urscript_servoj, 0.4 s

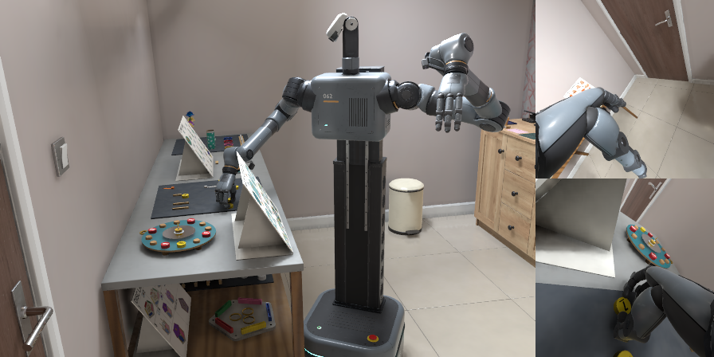R joints -63 35 19 125 57 -33 -17, 208 -488 13, -1 0 -100, 100 -3 -1, 14, tips 17 24 108, 26 65 110, 6 44 75, -13 41 66. L joints 13 75 24 127 77 -99 33, 477 375 451, 0 0 -100, -100 0 0, 96, tips 17 13 122, 29 -106 123, 6 -107 125, -18 -107 121. Torso joints 721. Base. Camera 1896 460 736, -87 -39 -30, -39 92 -5
servoj([-1.0973, 0.6190, 0.3322, 2.1811, 0.9932, -0.5796, -0.2975]) # right
rq_move(218) # right
set_thumb([0.017, 0.024, 0.108]) # right
set_index([0.026, 0.065, 0.110]) # right
set_middle([0.006, 0.044, 0.075]) # right
set_ring([-0.013, 0.041, 0.066]) # right
servoj([0.2329, 1.3019, 0.4225, 2.2244, 1.3368, -1.7258, 0.5834]) # left
rq_move(0) # left
set_thumb([0.017, 0.013, 0.122]) # left
set_index([0.029, -0.106, 0.123]) # left
set_middle([0.006, -0.107, 0.125]) # left
set_ring([-0.018, -0.107, 0.121]) # left
set_torso([0.721])
set_base([0.000, 0.000, 0.0000])

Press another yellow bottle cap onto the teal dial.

servoj([-1.0669, 0.6059, 0.3711, 2.1889, 1.0336, -0.6471, -0.3481]) # right
rq_move(255) # right
set_thumb([0.017, 0.029, 0.106]) # right
set_index([0.025, 0.060, 0.108]) # right
set_middle([0.006, 0.044, 0.072]) # right
set_ring([-0.013, 0.041, 0.064]) # right
servoj([0.2326, 1.3017, 0.4203, 2.2242, 1.3355, -1.7242, 0.5834]) # left
set_base([0.000, 0.000, -0.0003])
